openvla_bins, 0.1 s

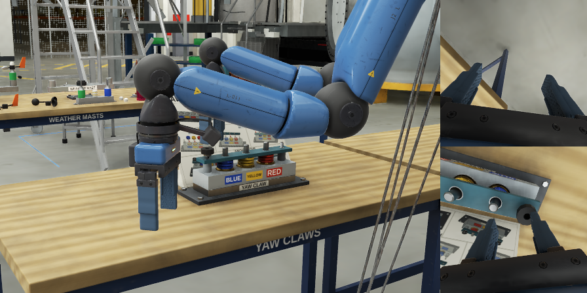R -21 -24 1476, -2 97 23, -54 18 -82, 52. L -101 109 932, -1 97 22, -21 22 -95, 94. Base. Camera 463, 1 -97 -22

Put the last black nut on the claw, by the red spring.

138 122 142 129 129 131 140 128 128 128 128 128 128 255 128 128 128
